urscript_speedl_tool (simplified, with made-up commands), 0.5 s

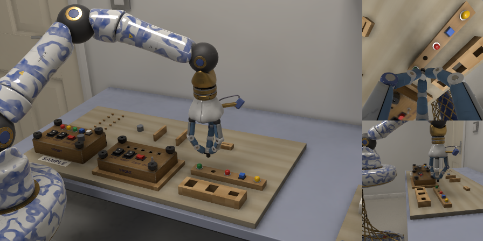R 27 659 1179, 0 100 0, -33 0 -94, 10, tips 0 -11 146, 12 7 146, -13 7 147. Base. Camera 766, -3 44 90, 100 7 0

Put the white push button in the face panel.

speedl(in_tool([-0.191, -0.015, -0.032, -0.04, 0.04, -1.81]), a=5)
rq_move(255)
set_thumb([0.000, 0.006, -0.003])
set_index([-0.009, -0.005, -0.004])
set_middle([0.009, -0.003, -0.006])
set_base([0.000, 0.000, 0.000])
